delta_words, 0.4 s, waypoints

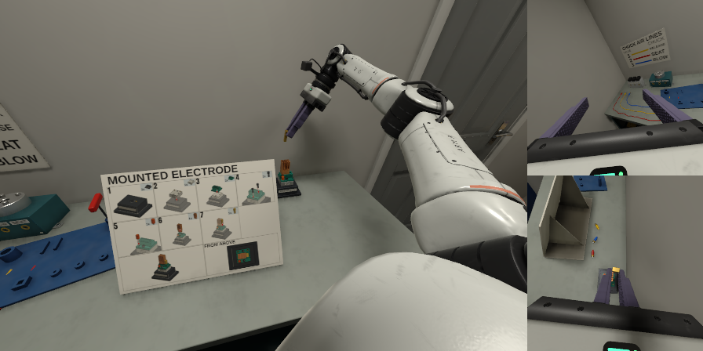R 96 229 622, -51 86 -1, -11 -5 99, 15. L -585 36 -172, -78 26 56, 62 34 71, 128. Base. Head -42 34. Camera 1376, 0 56 83, 100 0 0

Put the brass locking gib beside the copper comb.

R right 41 down 68 away 3 tipnear 2 ccw 5 tipright 5 close 15 L right 0 B500500500 E500500
